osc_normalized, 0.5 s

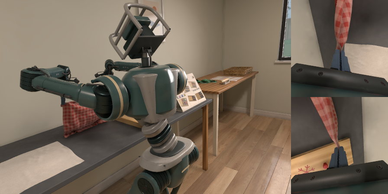R 581 -144 1055, 37 -1 -93, 93 1 37, 2. L 581 180 1055, 36 1 -93, -90 27 -34, 2. Base. Camera -569 630 1336, 68 -69 -25, -73 -68 -8

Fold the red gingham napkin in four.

[-0.373, -0.004, -0.348, 0.002, 0.145, -0.001, 1.00, -0.373, 0.006, -0.345, -0.012, 0.143, 0.015, 1.00, 0.000, 0.000, 0.000]
